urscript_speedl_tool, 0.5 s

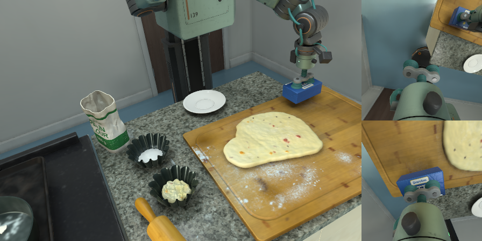R 308 473 773, 0 100 1, -90 0 -43, 0. L 371 286 980, 0 100 0, -90 0 -44, 40. Camera 558, -9 58 81, 99 15 0

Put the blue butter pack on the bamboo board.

speedl(in_tool([0.008, -0.009, 0.047, 0.00, 0.00, 0.00]), a=5) # right
rq_move(255) # right
speedl(in_tool([0.000, 0.000, 0.000, 0.00, 0.00, 0.00]), a=5) # left
rq_move(0) # left
